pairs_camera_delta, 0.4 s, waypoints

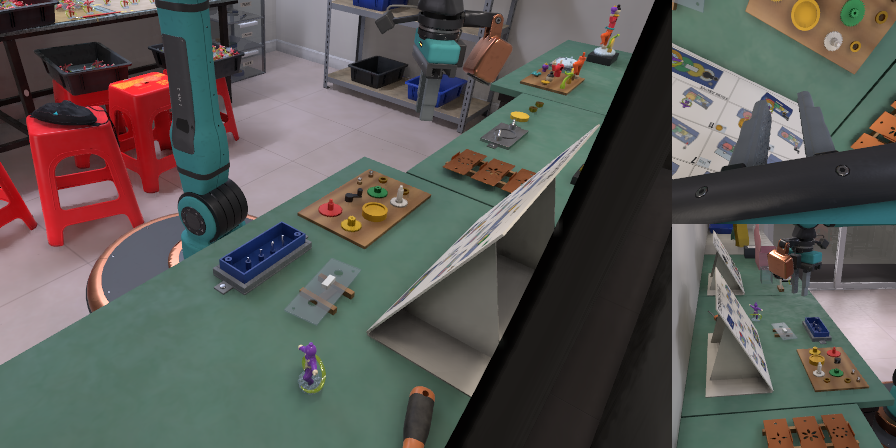R 150 -195 841, -7 82 57, -6 -57 82, 26. Camera 570, 6 -82 -57

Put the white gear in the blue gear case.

position x=+0 y=+22 z=+109 rotation rx=+2.5 ry=-32.8 rz=-23.0
